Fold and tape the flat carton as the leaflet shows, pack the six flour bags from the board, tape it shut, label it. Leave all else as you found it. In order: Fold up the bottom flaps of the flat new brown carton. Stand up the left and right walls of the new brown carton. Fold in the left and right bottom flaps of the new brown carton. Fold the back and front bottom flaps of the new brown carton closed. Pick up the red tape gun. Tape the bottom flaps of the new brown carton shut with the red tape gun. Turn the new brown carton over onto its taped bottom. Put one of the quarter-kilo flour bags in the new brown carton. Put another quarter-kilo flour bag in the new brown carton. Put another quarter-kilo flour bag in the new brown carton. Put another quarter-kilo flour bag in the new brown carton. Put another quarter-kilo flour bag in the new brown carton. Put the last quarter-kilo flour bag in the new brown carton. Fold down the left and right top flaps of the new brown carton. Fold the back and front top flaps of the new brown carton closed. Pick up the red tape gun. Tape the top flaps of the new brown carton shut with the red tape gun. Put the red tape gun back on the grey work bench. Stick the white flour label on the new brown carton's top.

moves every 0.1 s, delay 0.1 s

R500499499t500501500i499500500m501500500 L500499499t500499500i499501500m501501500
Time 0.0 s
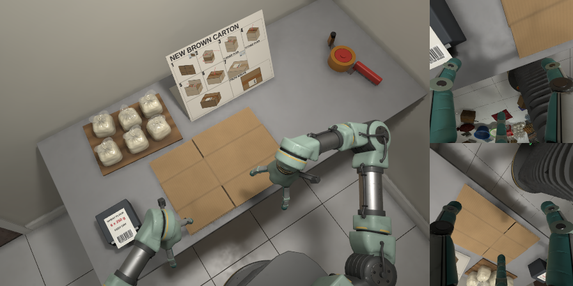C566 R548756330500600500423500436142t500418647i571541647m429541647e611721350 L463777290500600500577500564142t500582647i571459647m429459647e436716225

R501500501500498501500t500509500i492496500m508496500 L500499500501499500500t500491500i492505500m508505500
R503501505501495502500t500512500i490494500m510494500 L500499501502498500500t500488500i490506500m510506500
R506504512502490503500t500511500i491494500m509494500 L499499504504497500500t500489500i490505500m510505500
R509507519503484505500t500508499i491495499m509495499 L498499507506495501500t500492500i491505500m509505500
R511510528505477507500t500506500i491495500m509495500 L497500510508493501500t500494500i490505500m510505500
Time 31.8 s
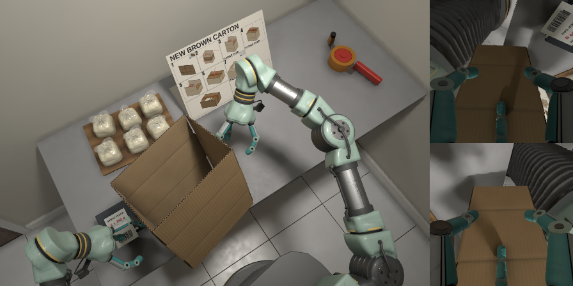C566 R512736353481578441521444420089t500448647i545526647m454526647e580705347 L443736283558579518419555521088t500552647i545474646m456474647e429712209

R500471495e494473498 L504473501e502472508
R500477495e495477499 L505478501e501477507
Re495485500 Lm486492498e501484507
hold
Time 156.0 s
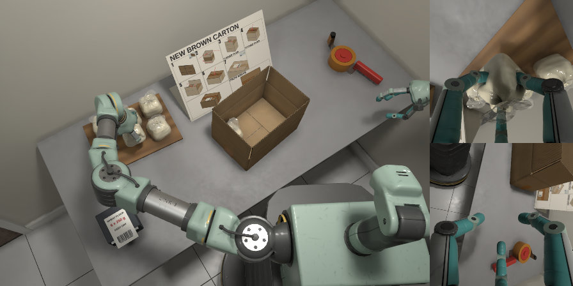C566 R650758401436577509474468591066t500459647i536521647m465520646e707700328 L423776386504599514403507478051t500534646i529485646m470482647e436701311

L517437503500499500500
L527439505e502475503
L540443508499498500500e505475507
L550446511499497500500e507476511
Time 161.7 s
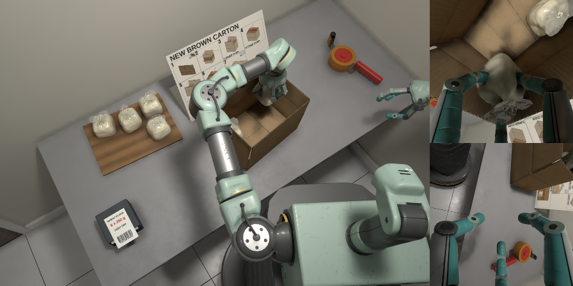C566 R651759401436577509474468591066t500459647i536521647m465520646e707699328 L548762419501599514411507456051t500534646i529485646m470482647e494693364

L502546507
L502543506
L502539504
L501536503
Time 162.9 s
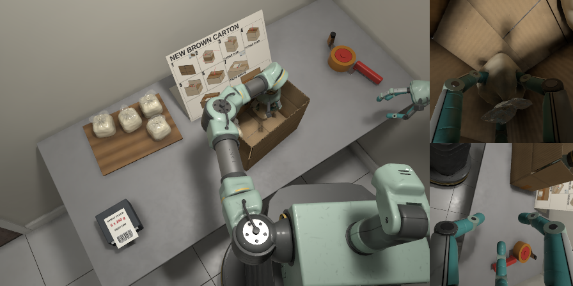C566 R651759401436577509474468591066t500459647i536521647m465520646e707699328 L550794422501599514411507456051t500534646i529485646m470482647e502715365

L499499499
hold
hold
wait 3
Lt500494499i490504497m511507497
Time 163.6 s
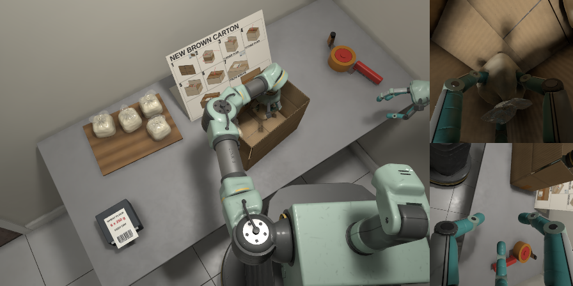C566 R651759401436577509474468591066t500459647i536521647m465520646e707699328 L550795422501599514411507456051t500534646i529485646m470482647e502716365

Lt500501500i497500499m503502499
Lt500509501i507494501m494497500
Lt500511500i510492500m491495499
Lt500509500i509493500m492495499
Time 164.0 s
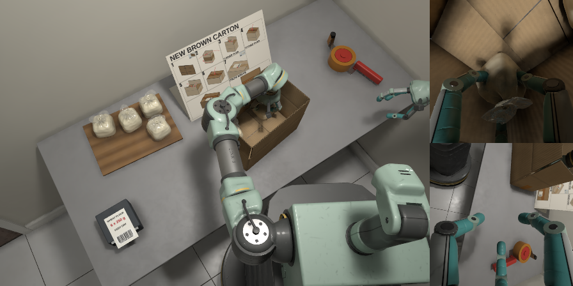C566 R651759401436577509474468591066t500459647i536521647m465520646e707699328 L550795422501599514411507456059t500538647i533483647m467481647e502716365

L499499499t500505500i506495500m493495500
Lt500501500i502498500m495496500
Li499500500
L500498498i499501500
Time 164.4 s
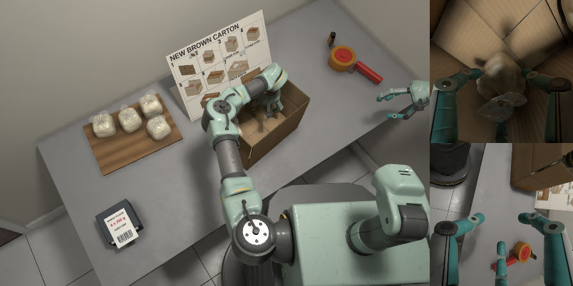C566 R651759401436577509474468591066t500459647i536521647m465520646e707699328 L549795422501599514411507456078t500547647i541476647m459477647e502716365

L500495498
L499489498
L499481497
L498473497m500498500
L498464496
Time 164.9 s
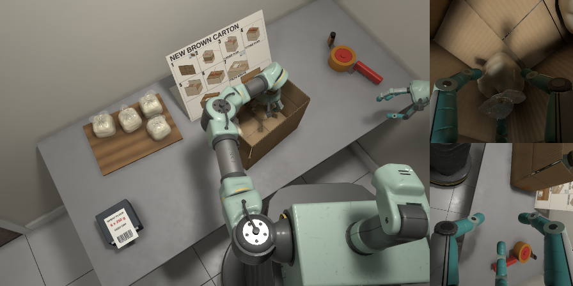C566 R651759401436577509474468591066t500459647i536521647m465520646e707699328 L550793422501599514411508456078t500546647i540477647m458476647e501714365

L497456495m501499500
L497449493m501500500
L496443491m501502500
L496437489m501502500
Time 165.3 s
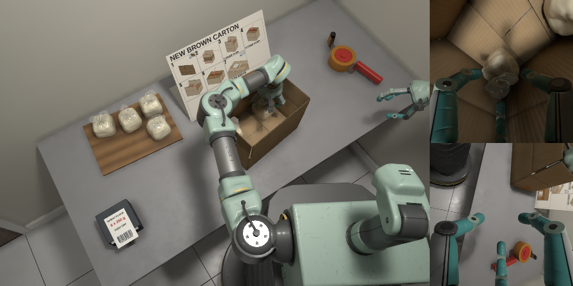C566 R651759401436577509474468591066t500459647i536521647m465520646e707699328 L549781421501599514411507456078t500546647i540477647m459475647e498707365

L494433487t500501500i501500500m500501500
L494429487
L491429487499502501500t500508500i507496500m494497500
L485434487499505501500t500511500i510494500m490495500e489455490
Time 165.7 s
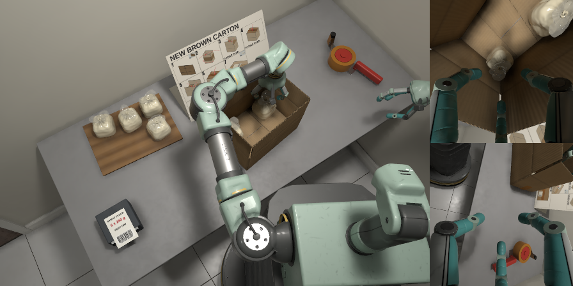C566 R651759401436577509474468591066t500459647i536521647m465520646e707699328 L548761418501599514411507456078t500547647i540477647m459476647e494694364

L475444487499510501500
L461458488498516501500t500505500m495497500
L448472488498522501500
L435484487497528501500
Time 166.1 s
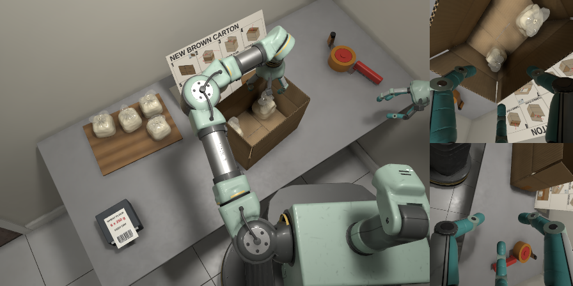C566 R651759401436577509474468591066t500459647i536521647m465520646e707699328 L542743415501599514407506463099t500557647i550471647m450472647e488681360

L428492487498532501500
L424496486498534501500
L423498486498535501500
L423499486498535500500
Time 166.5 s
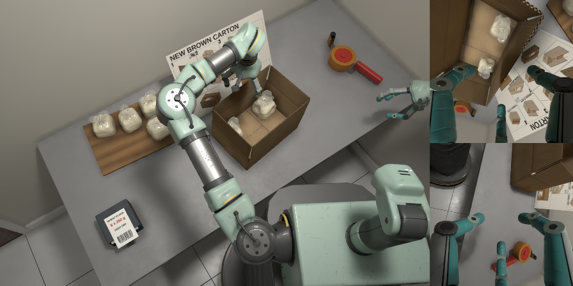C566 R651759401436577509474468591066t500459647i536521647m465520646e707699328 L522739412504599510400505493100t500558647i550471647m450471647e473678352

L423499486498535500500
L423501486499535500500
L424504486499536500500
L425509487500536499500
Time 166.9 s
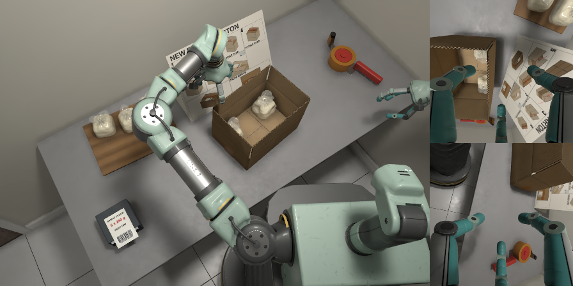C566 R651759401436577509474468591066t500459647i536521647m465520646e707699328 L498739408507600506405505530100t500558647i550471647m450471647e460679342

L427515487500536499500
L428522487500536499500
L430528487500536499500
L431532487501535498500
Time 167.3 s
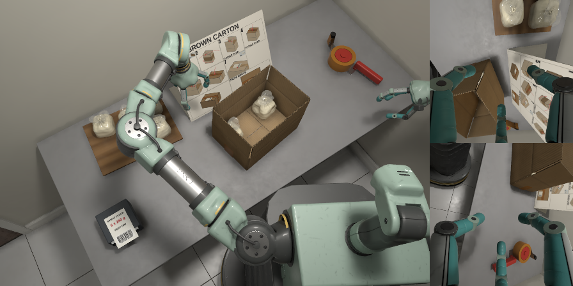C566 R651758401436577509474468591066t500459647i536521647m465520646e707699328 L475743404510599503423506563100t500558647i550471647m450471647e452682334

L435534488501534498500
L440532489501531498500
L450527490501527499500
L462520492501520499500
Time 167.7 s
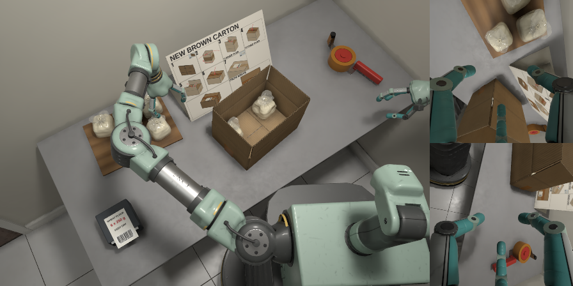C566 R650758401436577509474468591066t500459647i536521647m465520646e707699328 L455754401513599499450507586100t500558647i550471647m450471647e448688331

L475513494501514499500
hold
hold
hold
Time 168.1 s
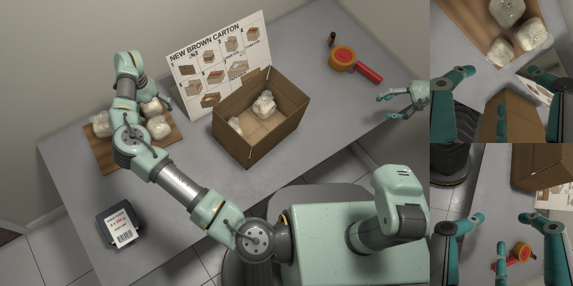C566 R650758401436577509474468591066t500459647i536521647m465520646e707699328 L445759400514599497467507594100t500558647i550471647m450471647e448691332

hold
hold
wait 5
L501504498
L501511498500499500500
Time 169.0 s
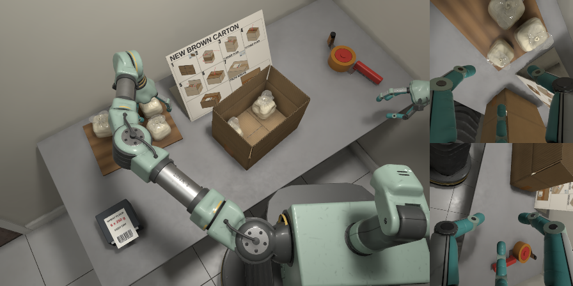C566 R650758401436577509474468591066t500459647i536521647m465520646e707699328 L445760400514599497468507594100t500558647i550471647m450471647e448691332

L501523498500498500500
L500534497500497500500
L499545497500497500500
L499551497500496500500
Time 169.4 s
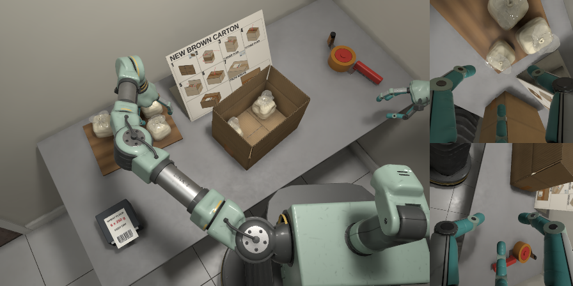C566 R651758401436577509474468591066t500459647i536521647m465520646e707699328 L445767399514599497466507594100t500558647i550471647m450471647e448694332

L500552497
L500549497
L501542498
L500536498501499501500
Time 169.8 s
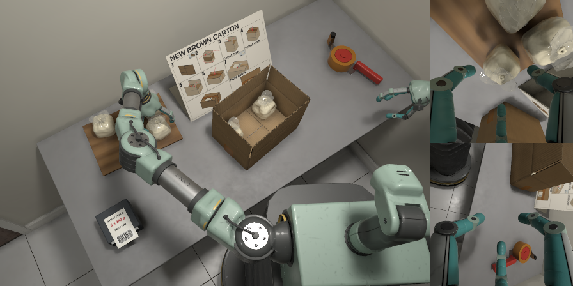C566 R650759401436577509474468591066t500459647i536521647m465520646e707699328 L445783399514599497463508593100t500558647i550471647m450471647e449703333

L500528498
L500522498
L501515498
L501511498
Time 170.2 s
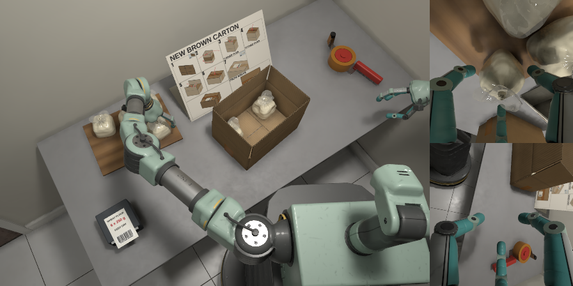C566 R650758401436577509474468591066t500459647i536521647m465520646e707699328 L444792399514599498463507592100t500558647i550471647m450471647e450709335

hold
hold
hold
Lt500494500i497502500m503502500
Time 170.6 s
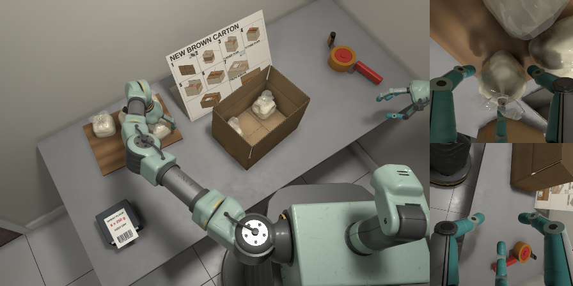C566 R650758401436577509474468591066t500459647i536521647m465520646e707699328 L445795399513599498463507593100t500558647i550471647m450471647e451711335

Lt500486500i490506500m510506500
hold
Lt500493500i490506500m510506500
Lt500489500i490506500m510506500
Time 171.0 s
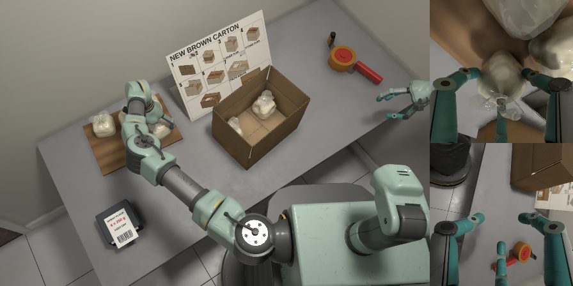C566 R651758401436577509474468591066t500459647i536521647m465520646e707699328 L445795399513599498463507593080t500547647i542476647m457476647e451711335

Li489506500m510506500
Lt500501499i493504499m511506499
Lt500503499i500500499m511506499
Lm512506499
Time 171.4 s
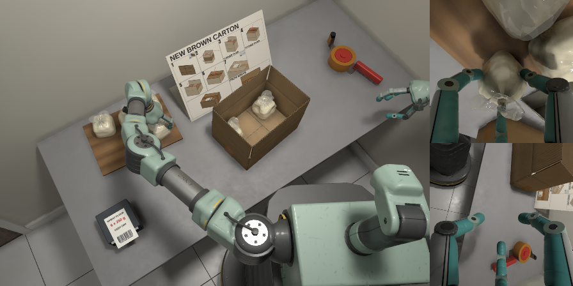C566 R650758401436577509474468591066t500459647i536521647m465520646e707699328 L444795399513599498463507593072t500547647i538478647m464480647e451711335

Lm512506500
Lt500498500i497501500m503501499
Lt500494499i492504499m506504497
Lt500490499i487507498m511506495
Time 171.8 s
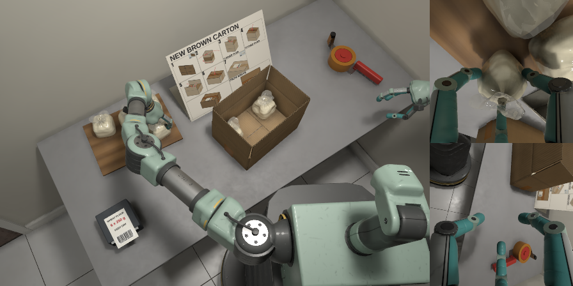C566 R651759401436577509474468591066t500459647i536521647m465520646e707699328 L445795399513599498463507593071t500548647i541478647m468482648e451711335

Lt500489498i486507497m513507495
L500498499i486507497m512507496
Lt500490499m511506497
Li487507498m511506497
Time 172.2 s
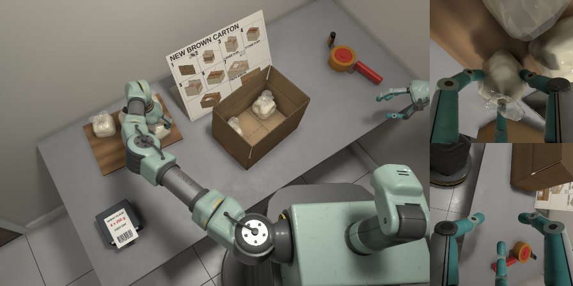C566 R650759401436577509474468591066t500459647i536521647m465520646e707699328 L444795399513599498463507593062t500543646i536480646m472485646e451711335

Lt500491499
Lt500491498i487507497m511505497
Lt500490498m510505497
Li488507497m510505497
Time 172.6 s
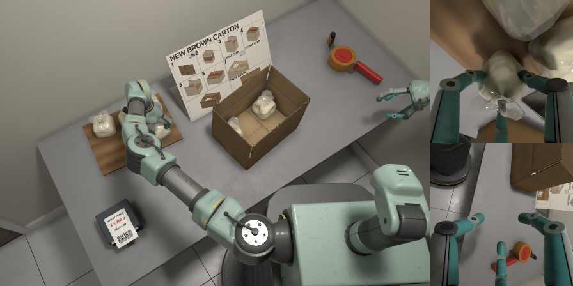C566 R650758401436577509474468591066t500459647i536521647m465520646e707699328 L444795399513599498463507593056t500541646i534481646m475486645e451711335

hold
Lt500491498i488507497m510505497
hold
L501497498t500491498
Li488507497m510506497
hold
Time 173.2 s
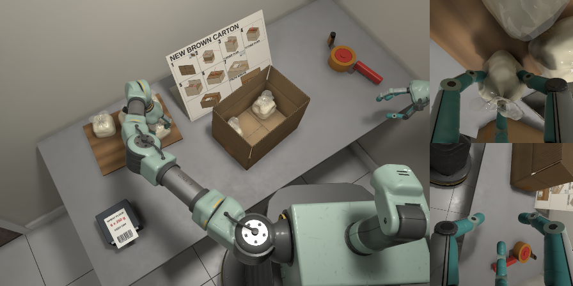C566 R650758401436577509474468591066t500459647i536521647m465520646e707699328 L445795399513599498463507593055t500540646i533481646m476486646e451711335

Lt500491498m511505496
L500497499t500490498m511505496
Li488507497
hold
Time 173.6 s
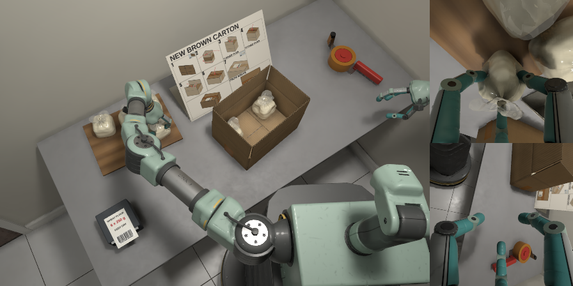C566 R650758401436577509474468591066t500459647i536521647m465520646e707699328 L444795399513599498463507593053t500539646i533481646m476487646e451711335

hold
L501496499
L500493499
L500487499
L499479499
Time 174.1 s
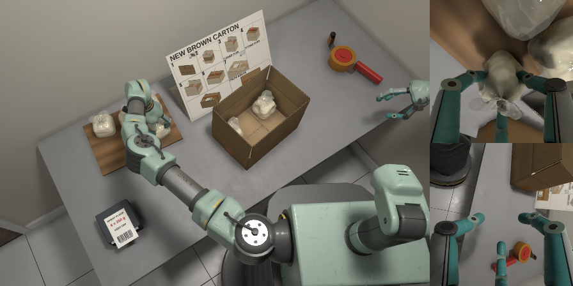C566 R650758401436577509474468591066t500459647i536521647m465520646e707699328 L444794399513599498463507593053t500539646i533481646m476487646e451710335

L499469500
L499459500
L500450500
L500443499
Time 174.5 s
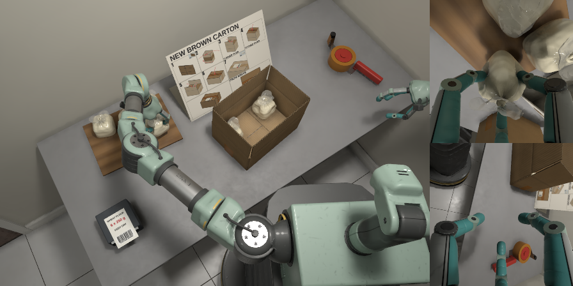C566 R650758401436577509474468591066t500459647i536521647m465520646e707699328 L444785400513599498463507593053t500539646i533481646m476487646e450706334

L503438498500502500500
L508435497500504500500e499463498
L515434496500509500500
L524434494500513501500
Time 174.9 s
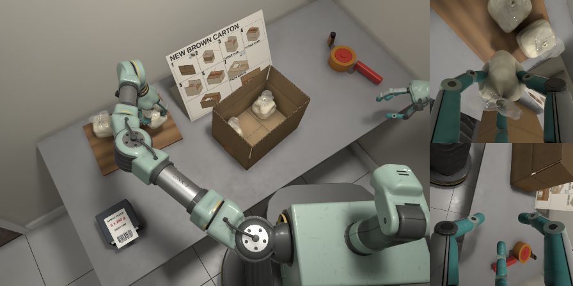C566 R650758401436577509474468591066t500459647i536521647m465520646e707699328 L445767400513599498465506593053t500539646i532481646m476487646e447697332

L534436493500520501500
L543439491500525502500
L549442490500528501500i488507497
L553443489501530501500
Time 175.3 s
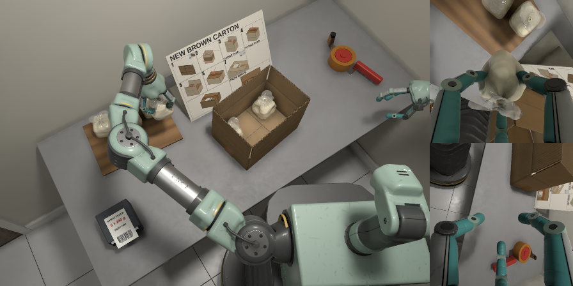C566 R650758401436577509474468591066t500459647i536521647m465520646e707699328 L455748398511599496485505599053t500539646i532481646m476487646e447685329

L555447489500531501500
L558452488500532501500
L562461488500532501500m511506496
L566470487500532501500
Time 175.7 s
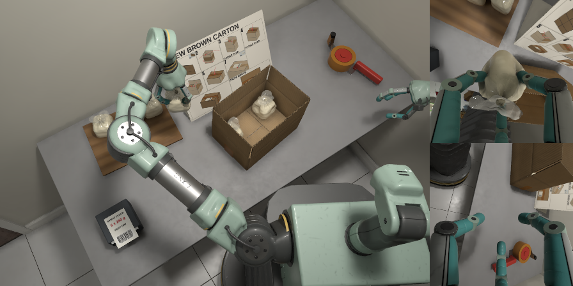C566 R650758401436577509474468591066t500459647i536521647m465520646e707699328 L472733395508599494517505598053t500539646i532481647m476487646e450675329

L570480486499532500500
L572487485499532500500
L574493485498532500500
L575496485499532499500
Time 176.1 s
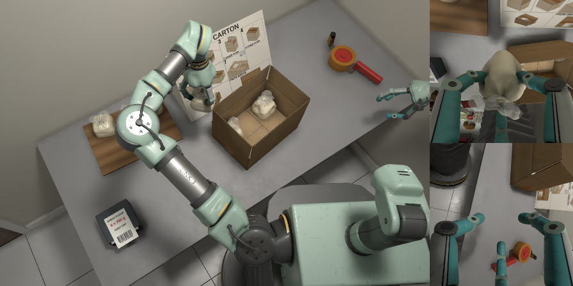C566 R651759401436577509474468591066t500459647i536521647m465520646e707699328 L493727391505599491549506587052t500539646i532481647m477487646e455669333

L575498485498531499500
L575498485498531499500t500490498
L570499486498529499500
L563499487498526499500i488507496
